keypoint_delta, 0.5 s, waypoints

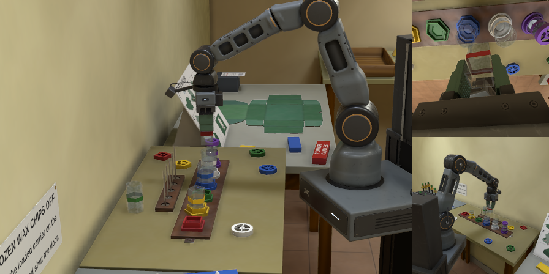R -14 573 1856, 0 100 0, 1 0 100, 34. Base. Camera 758, -1 31 95, 100 3 0

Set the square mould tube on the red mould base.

R475512315499499533501500464
